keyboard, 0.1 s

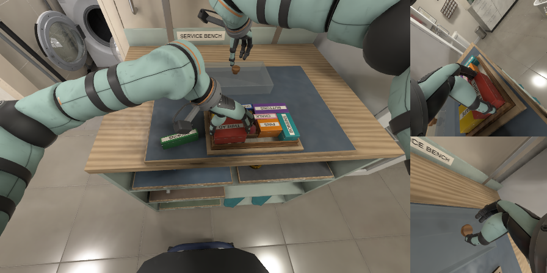R 110 291 492, 0 100 0, 67 0 74, 42, tips 13 12 105, 17 67 105, 3 67 105. L 66 325 232, 7 100 5, -99 7 -7, 75, tips 13 2 104, 18 -85 105, 3 -85 106. Base. Head -3 39. Camera 402, 1 84 55, 100 -2 0

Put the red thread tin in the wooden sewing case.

L> f2 x15
